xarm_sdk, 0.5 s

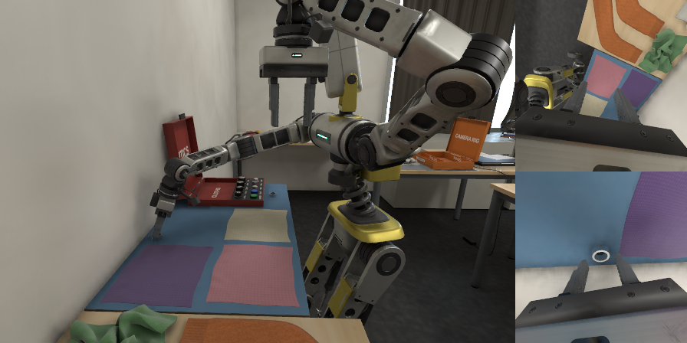R 643 -19 35, 37 2 -93, -6 100 0, 48. L 314 337 412, 0 0 -100, 100 -2 0, 50. Base. Camera 461 841 466, -16 -95 -28, -99 17 0
right.set_servo_cartesian([643.2, -18.7, 35.0, -179.8, 22.0, -176.7])
right.set_gripper_position(373)
left.set_servo_cartesian([314.3, 336.7, 411.8, -180.0, 0.1, 88.6])
left.set_gripper_position(383)
base.move(0.0, 0.0, 0.0)

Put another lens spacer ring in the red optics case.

right.set_servo_cartesian([643.0, -18.5, 18.3, -179.9, 22.1, -176.7])
left.set_servo_cartesian([314.4, 336.6, 411.5, -180.0, 0.1, 88.6])
base.move(-0.2, 0.0, 0.0)
